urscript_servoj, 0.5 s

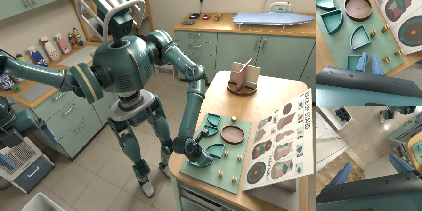R joints 13 134 -8 98 133 -92 1, 321 -467 1273, 0 0 -100, 0 100 0, 110. L joints 86 -8 -116 54 -101 95 141, 532 50 935, 13 56 -82, 97 -23 0, 17. Torso joints 473. Base. Camera 822 -325 1667, -65 39 -65, 61 78 -14
servoj([0.2278, 2.3329, -0.1368, 1.7149, 2.3233, -1.6004, 0.0106]) # right
rq_move(0) # right
servoj([1.4987, -0.1428, -2.0224, 0.9479, -1.7632, 1.6495, 2.4692]) # left
rq_move(217) # left
set_torso([0.473])
set_base([0.000, 0.000, 0.0000])

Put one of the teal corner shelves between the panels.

servoj([1.4759, -0.1659, -2.0279, 0.8968, -1.7681, 1.6379, 2.4574]) # left
set_base([0.000, 0.000, -0.0001])
